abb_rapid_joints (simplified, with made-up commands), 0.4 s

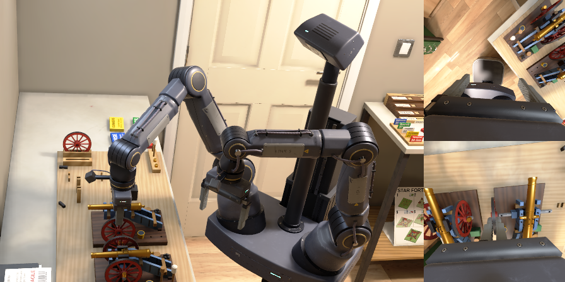R joints 29 18 21 95 -29 68 47, 443 -351 119, 0 0 -100, -71 -71 0, 6. L joints -49 31 0 78 -13 87 51, 372 -65 251, 0 0 -100, 0 -100 0, 110. Torso joints 476. Base. Camera 1512 482 1208, -76 -41 -50, -54 83 14
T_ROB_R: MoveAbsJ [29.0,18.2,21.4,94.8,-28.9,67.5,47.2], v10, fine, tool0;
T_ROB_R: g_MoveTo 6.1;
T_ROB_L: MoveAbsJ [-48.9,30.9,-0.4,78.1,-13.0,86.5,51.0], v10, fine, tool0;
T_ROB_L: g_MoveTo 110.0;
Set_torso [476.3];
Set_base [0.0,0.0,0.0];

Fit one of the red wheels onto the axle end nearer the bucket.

T_ROB_R: MoveAbsJ [29.9,17.3,21.1,95.4,-28.5,67.1,46.0], v20, fine, tool0;
T_ROB_R: g_MoveTo 0.0;
